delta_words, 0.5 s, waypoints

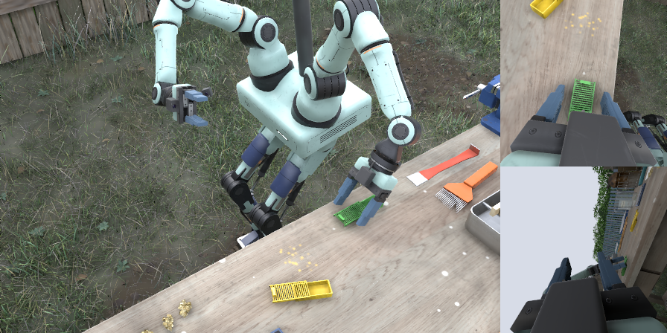R -130 802 1072, 52 -33 -79, -3 91 -40, 52. L 233 938 859, -48 82 -32, -56 0 83, 70. Camera 967, -1 68 73, 100 1 0

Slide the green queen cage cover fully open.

R right 0 tipleft 1 L right 9 up 92 away 55 tipaway 0
